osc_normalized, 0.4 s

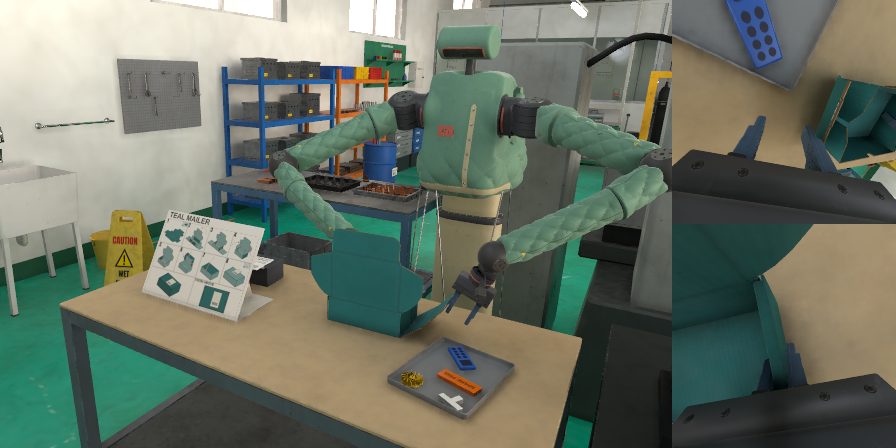R 718 -168 23, 37 2 -93, 6 -100 0, 9. L 685 215 78, 3 -38 -92, 5 -92 38, 50. Base. Camera 2020 574 745, -83 -48 -29, -51 86 2

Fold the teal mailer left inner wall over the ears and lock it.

[-0.001, 0.002, 0.001, 0.000, 0.000, 0.000, 1.00, 0.017, -0.271, 0.177, -0.072, -0.005, 0.002, -0.35, 0.000, 0.000, 0.000]
